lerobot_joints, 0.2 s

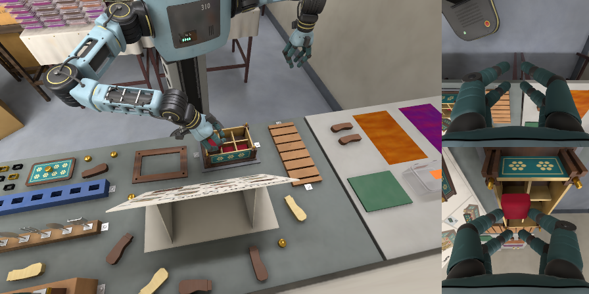R joints 72 56 -80 111 91 -58 -112, 476 -103 113, 15 52 -84, -96 30 1, 35, tips 19 -25 131, 19 26 131, -19 12 127, -19 -12 127. L joints 122 98 -111 137 -85 100 112, 314 341 180, 0 -1 -100, 31 95 -1, 15, tips 19 16 131, 19 -16 131, -19 -16 131, -19 16 131. Torso joints 673. Base. Camera 860 -297 691, -50 27 -82, 47 88 -1
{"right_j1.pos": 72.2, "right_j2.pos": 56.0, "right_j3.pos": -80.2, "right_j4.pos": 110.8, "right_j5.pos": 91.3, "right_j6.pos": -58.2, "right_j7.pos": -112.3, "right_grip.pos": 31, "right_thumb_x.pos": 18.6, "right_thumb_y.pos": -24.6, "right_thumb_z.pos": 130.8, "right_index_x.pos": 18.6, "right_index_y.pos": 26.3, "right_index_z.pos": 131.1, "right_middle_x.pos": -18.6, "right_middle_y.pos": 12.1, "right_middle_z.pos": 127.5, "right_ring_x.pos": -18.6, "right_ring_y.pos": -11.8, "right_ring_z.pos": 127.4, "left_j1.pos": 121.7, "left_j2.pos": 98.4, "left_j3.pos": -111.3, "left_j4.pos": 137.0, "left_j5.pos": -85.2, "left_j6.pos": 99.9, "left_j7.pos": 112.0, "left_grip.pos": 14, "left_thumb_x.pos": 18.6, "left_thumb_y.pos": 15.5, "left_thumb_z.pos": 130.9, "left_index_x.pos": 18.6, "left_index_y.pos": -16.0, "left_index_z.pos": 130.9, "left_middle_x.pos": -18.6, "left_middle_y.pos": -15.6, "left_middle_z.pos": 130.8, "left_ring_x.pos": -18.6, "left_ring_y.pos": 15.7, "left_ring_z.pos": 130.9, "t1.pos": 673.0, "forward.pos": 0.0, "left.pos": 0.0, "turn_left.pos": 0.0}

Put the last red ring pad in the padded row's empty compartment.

{"right_j1.pos": 71.7, "right_j2.pos": 56.1, "right_j3.pos": -80.3, "right_j4.pos": 110.8, "right_j5.pos": 91.0, "right_j6.pos": -57.4, "right_j7.pos": -112.5, "right_grip.pos": 18, "right_thumb_x.pos": 18.6, "right_thumb_y.pos": -14.2, "right_thumb_z.pos": 128.2, "right_index_x.pos": 18.6, "right_index_y.pos": 9.3, "right_index_z.pos": 126.3, "right_middle_x.pos": -18.6, "right_middle_y.pos": 12.7, "right_middle_z.pos": 127.3, "right_ring_x.pos": -18.6, "right_ring_y.pos": -11.5, "right_ring_z.pos": 127.3, "left_j1.pos": 121.7, "left_j2.pos": 98.4, "left_j3.pos": -111.3, "left_j4.pos": 136.9, "left_j5.pos": -85.2, "left_j6.pos": 99.9, "left_j7.pos": 111.9, "left_grip.pos": 14, "left_thumb_x.pos": 18.6, "left_thumb_y.pos": 14.9, "left_thumb_z.pos": 130.8, "left_index_x.pos": 18.6, "left_index_y.pos": -16.1, "left_index_z.pos": 130.8, "left_middle_x.pos": -18.6, "left_middle_y.pos": -15.4, "left_middle_z.pos": 130.8, "left_ring_x.pos": -18.6, "left_ring_y.pos": 15.0, "left_ring_z.pos": 131.1, "t1.pos": 673.0, "forward.pos": 0.1, "left.pos": -0.1, "turn_left.pos": 0.0}
